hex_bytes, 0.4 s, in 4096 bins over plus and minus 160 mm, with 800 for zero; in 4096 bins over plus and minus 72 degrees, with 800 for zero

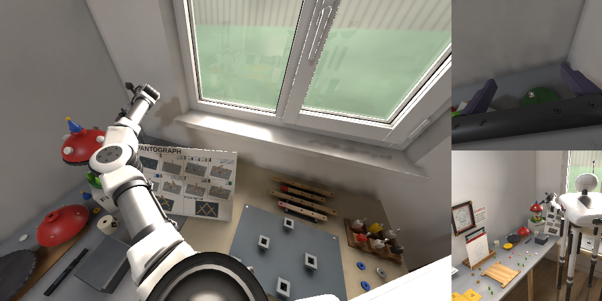R -481 378 668, -76 58 29, 38 4 92, 110. Base. Head -15 43. Camera 1417, 0 68 73, 100 0 0

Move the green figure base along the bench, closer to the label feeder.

7DC80181F7FF8097DE000800800800800800
